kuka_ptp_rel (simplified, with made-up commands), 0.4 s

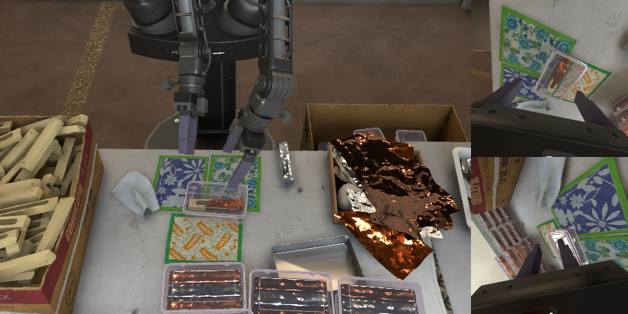R joints -59 51 -31 122 -124 29 83, 572 -11 136, 77 -6 -63, -60 26 -76, 35. L joints -17 49 -26 80 28 51 -100, 625 108 139, 10 -37 -92, 99 14 5, 110. Torso joints 555. Camera 1421 125 1063, -66 -1 -75, -1 100 0

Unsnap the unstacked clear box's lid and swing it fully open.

R: PTP_REL {A1 -1.29, A2 13.85, A3 1.89, A4 -6.49, A5 -1.35, A6 6.68, A7 -0.22}
L: PTP_REL {A1 4.88, A2 6.87, A3 6.40, A4 -6.95, A5 0.92, A6 -2.22, A7 -12.51}
